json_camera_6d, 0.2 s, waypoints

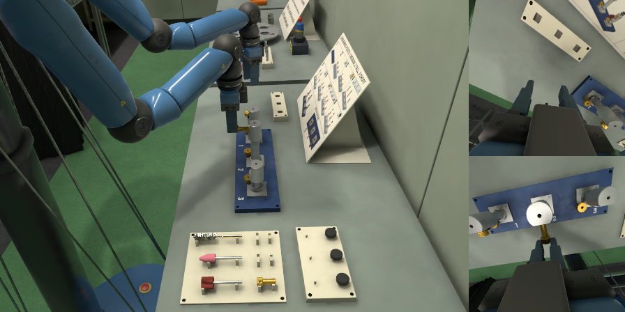R -6 -85 1098, 5 82 57, -1 57 -82, 16. L 59 -275 1379, 5 82 57, 37 51 -78, 52. Base. Camera 707, -5 -82 -57
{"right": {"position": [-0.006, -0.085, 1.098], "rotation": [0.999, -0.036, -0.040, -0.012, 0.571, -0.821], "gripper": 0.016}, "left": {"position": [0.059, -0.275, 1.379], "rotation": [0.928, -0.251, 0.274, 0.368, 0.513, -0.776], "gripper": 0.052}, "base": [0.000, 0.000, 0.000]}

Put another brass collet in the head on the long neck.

{"right": {"position": [-0.005, -0.085, 1.097], "rotation": [0.999, -0.036, -0.040, -0.012, 0.571, -0.821], "gripper": 0.000}, "left": {"position": [0.059, -0.276, 1.378], "rotation": [0.928, -0.251, 0.274, 0.368, 0.513, -0.776], "gripper": 0.052}, "base": [0.000, 0.000, 0.000]}
